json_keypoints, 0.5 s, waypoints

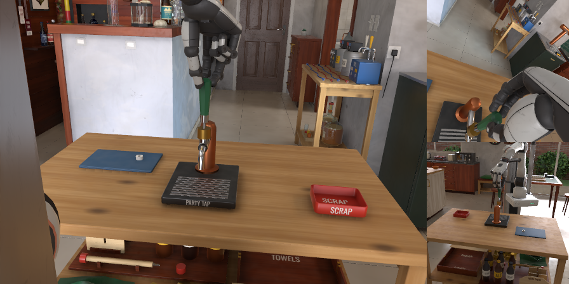R 538 -356 294, -2 0 -100, 68 -74 -1, 18, tips 22 49 175, 34 88 177, 7 89 176, -14 60 79, -31 60 72. Camera -264 -118 443, 89 -30 -34, -31 -95 3
{"arm": {"points": [540.2, -356.7, 414.5, 525.2, -342.0, 294.8, 551.2, -370.4, 294.2], "thumb": [22.0, 48.7, 174.9], "index": [33.8, 87.5, 176.5], "middle": [7.1, 89.4, 176.4], "ring": [-14.1, 60.5, 79.3], "little": [-31.2, 59.8, 72.4]}}

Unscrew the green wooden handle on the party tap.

{"arm": {"points": [540.5, -362.3, 415.6, 529.2, -358.6, 295.7, 551.4, -365.2, 295.6], "thumb": [24.0, 84.2, 159.8], "index": [31.2, 73.2, 171.2], "middle": [8.0, 74.9, 169.7], "ring": [-14.3, 60.8, 78.9], "little": [-30.6, 59.7, 72.4]}}
